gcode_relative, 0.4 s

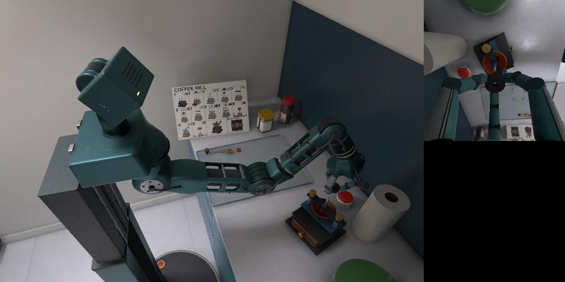R 657 -69 286, 0 -1 -100, -84 54 -1, 34, tips 0 -24 152, 23 13 152, -22 13 152. Base. Camera 181 -501 991, 11 72 -68, 98 -19 -4

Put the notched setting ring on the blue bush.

G91 G1 X1.5 Y0.1 Z-31.7 A0.7 B0.9 C0.0 S18.6
M100 (index) -0.7 -1.4 -1.2
